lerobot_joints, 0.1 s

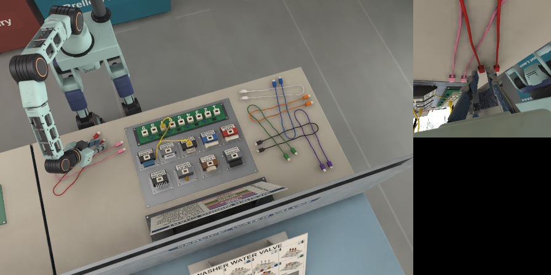R joints 26 59 13 81 9 76 -154, 457 -43 33, -44 47 -76, -73 -68 0, 24. Torso joints 391. Base. Camera 1128 153 1550, -33 15 -93, 34 94 3
{"j1.pos": 25.8, "j2.pos": 58.6, "j3.pos": 12.6, "j4.pos": 81.3, "j5.pos": 9.1, "j6.pos": 76.4, "j7.pos": -153.9, "grip.pos": 17, "t1.pos": 390.8, "forward.pos": 0.0, "left.pos": 0.0, "turn_left.pos": 0.0}

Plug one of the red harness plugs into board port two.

{"j1.pos": 25.8, "j2.pos": 59.1, "j3.pos": 12.6, "j4.pos": 81.2, "j5.pos": 9.0, "j6.pos": 76.0, "j7.pos": -154.0, "grip.pos": 17, "t1.pos": 390.8, "forward.pos": 0.2, "left.pos": 0.2, "turn_left.pos": 0.0}
